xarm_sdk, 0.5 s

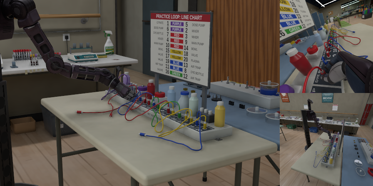R 336 -638 63, 55 -60 -57, -79 -60 -14, 2, tips 10 27 105, 14 45 106, 5 38 53, -8 36 47, -19 35 43. Base. Camera -1534 -1195 526, 94 27 -22, 28 -96 0
arm.set_servo_cartesian([336.1, -637.5, 63.0, -166.7, -53.8, -63.6])
arm.set_gripper_position(16)
arm.move_thumb(9.9, 27.3, 104.9)
arm.move_index(14.2, 45.1, 105.8)
arm.move_middle(5.3, 37.9, 52.9)
arm.move_ring(-8.4, 36.3, 47.2)
arm.move_little(-18.7, 34.7, 42.8)
base.move(0.0, 0.0, 0.0)

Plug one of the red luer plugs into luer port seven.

arm.set_servo_cartesian([335.6, -637.8, 62.2, -165.2, -50.1, -64.8])
arm.set_gripper_position(0)
arm.move_thumb(14.6, 49.9, 96.4)
arm.move_index(17.3, 24.3, 96.0)
arm.move_middle(5.3, 37.4, 53.6)
arm.move_ring(-8.5, 36.4, 47.1)
arm.move_little(-17.8, 34.3, 43.2)
base.move(0.1, 0.0, 0.0)
